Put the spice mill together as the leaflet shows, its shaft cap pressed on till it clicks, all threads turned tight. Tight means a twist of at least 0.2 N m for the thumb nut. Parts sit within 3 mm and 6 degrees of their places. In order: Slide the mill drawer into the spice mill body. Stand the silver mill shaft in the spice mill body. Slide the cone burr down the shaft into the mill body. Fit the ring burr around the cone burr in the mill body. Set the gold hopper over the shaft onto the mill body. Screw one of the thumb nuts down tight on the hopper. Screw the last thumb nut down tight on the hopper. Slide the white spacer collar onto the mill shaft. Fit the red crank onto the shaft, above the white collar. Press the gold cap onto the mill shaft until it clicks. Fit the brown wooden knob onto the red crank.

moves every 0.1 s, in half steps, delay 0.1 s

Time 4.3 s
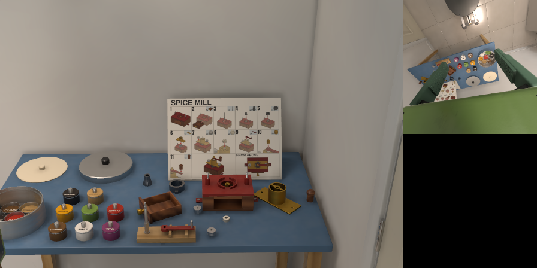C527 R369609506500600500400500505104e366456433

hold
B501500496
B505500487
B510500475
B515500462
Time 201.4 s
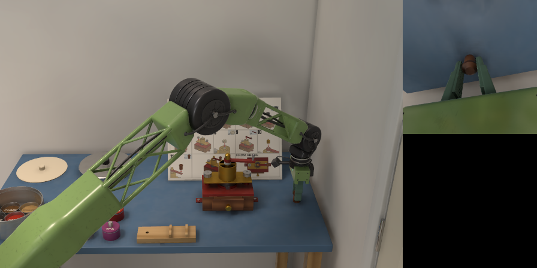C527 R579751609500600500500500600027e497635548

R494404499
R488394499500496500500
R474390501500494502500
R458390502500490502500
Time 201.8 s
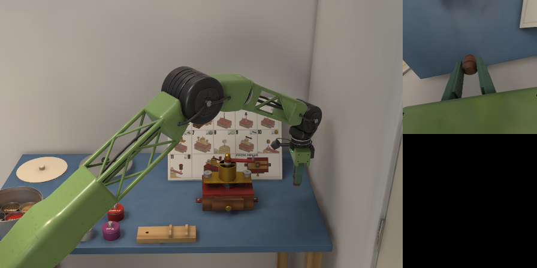C527 R576728609500600500497500600027e490622544

R442402504500486502500
R428412504500484504500
R412426503501480506500
R404438504501478506500
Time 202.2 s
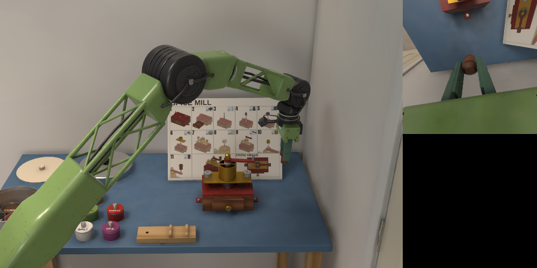C527 R564711609498600500488499599027e482610541

R402450506500476504500
R408462506498478504500
R432484501498484504500
R456504501500490504500
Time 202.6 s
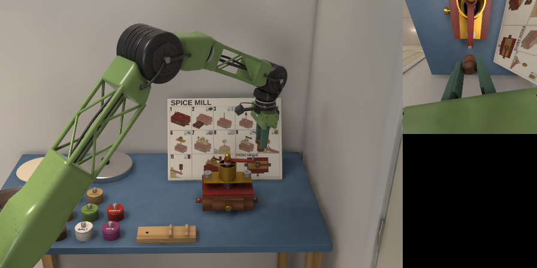C527 R544701610496600500472499596027e468596539

R482510500
R494502501
hold
hold
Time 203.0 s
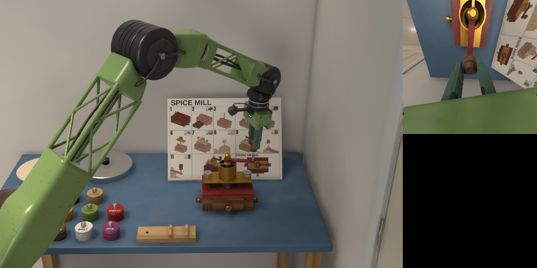C527 R540702610494600500469498595027e465594539

hold
R502504500
R504508500
R502510500
R500510500500496502500
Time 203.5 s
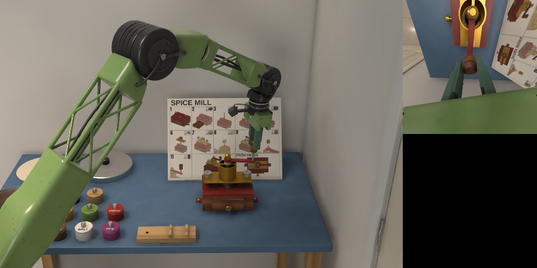C527 R540703610494600500469498595027e465594539

R500510500502470502500
R502510500502444500500
R500506500504432500500
R498506500504430500500
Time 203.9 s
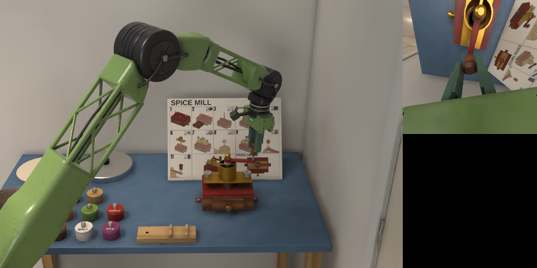C527 R540705610494600499445497583027e466595540

R500508500504430500500
R498508500504430500500
R498508500504430500500
R500508500504430500500
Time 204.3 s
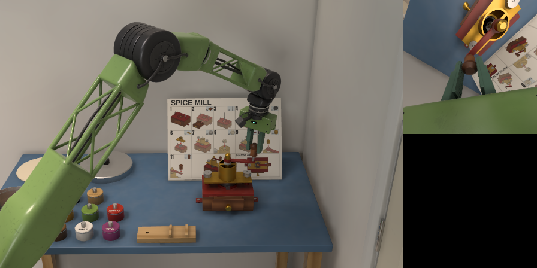C527 R540707610494600499414495550027e466595540

R500508500504428500500
R500508500504428500500
R498506500504430500500
R500506500504430500500
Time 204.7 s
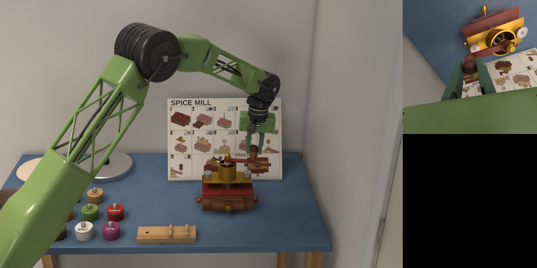C527 R540708610495600499400495500027e466596540

R500508500504430500500
R500508500504430502500
R498508502502430500500
R498508502502428500500
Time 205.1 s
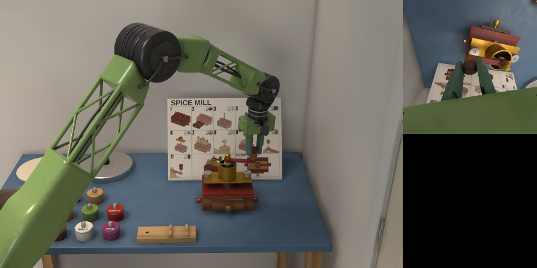C527 R540710610494600500417495445027e467596541

R498504500504428500500
R500502500504430502500
R500500500504430500500
R500500502504428500500
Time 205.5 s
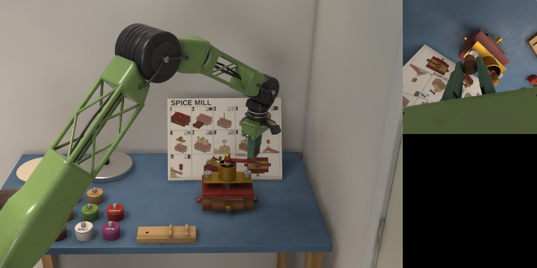C527 R540711610495600499450497414027e467596541

R500500500504428500500
R500500500504434500500
R500500500502460500500
hold
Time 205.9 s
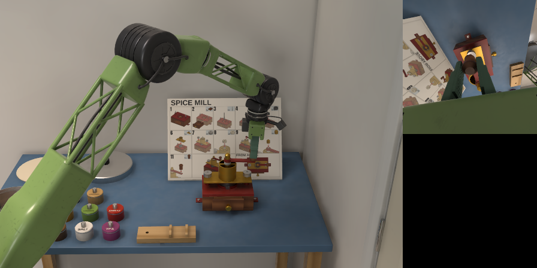C527 R540711610495600500499500400027e466596541

R500500502500498500500
hold
R500500500
R500500500500500500511
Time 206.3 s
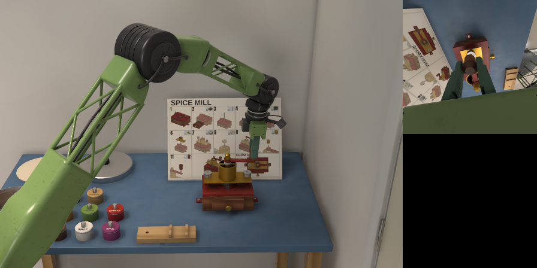C527 R540711611495600500505500400027e466596541

R500500500
hold
hold
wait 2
R500476500500500500532
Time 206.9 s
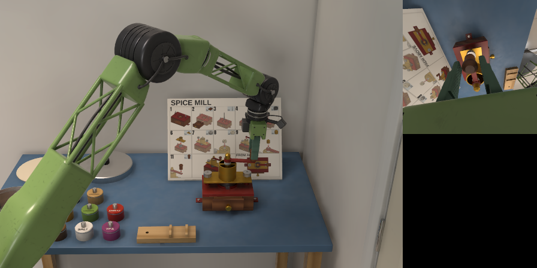C527 R540711611495600500505500400038e466596541

R502450500
R498424496
R489414493
R462418480
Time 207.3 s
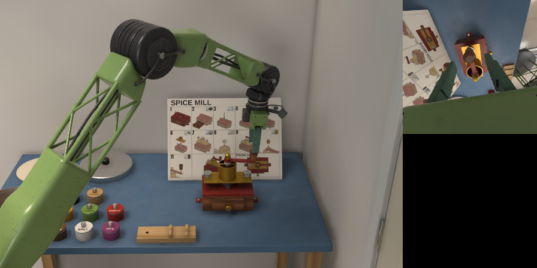C527 R540699610495600500505500400068e464593539

R434432467500500498500
R417450456
R408460451500500498500
R408470451500500498500
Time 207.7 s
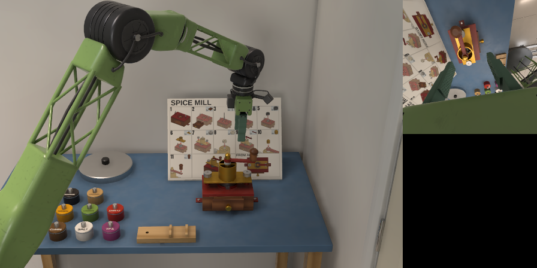C527 R526686603497600500505500400070e452580530

R406468452500500498500
R411470453500500498500
R419474458500500498500
R438480466
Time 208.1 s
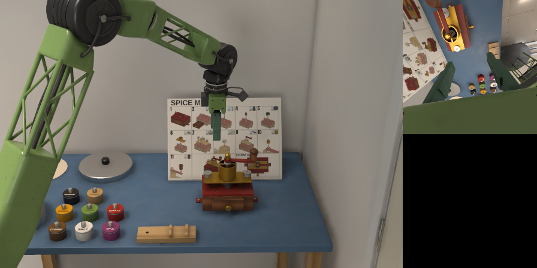C527 R506680593499600501505501400070e436567519

R459486478500500498500
R479494488
hold
hold
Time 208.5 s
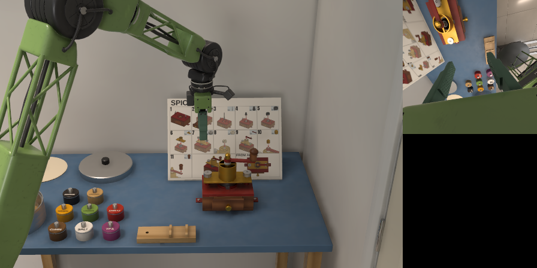C527 R498677588501600501505501400070e428561513

hold
hold
hold
hold
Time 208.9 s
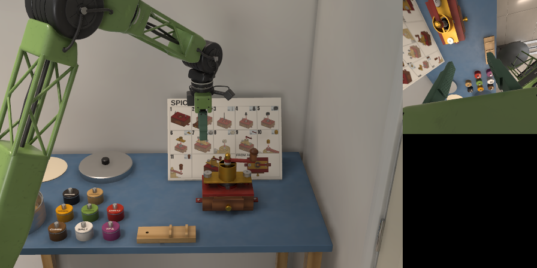C527 R499677588500600500505500400070e428562513

hold
hold
hold
hold
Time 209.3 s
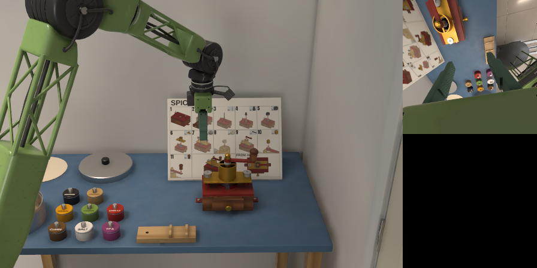C527 R499677588500600500505500400070e428562513

done
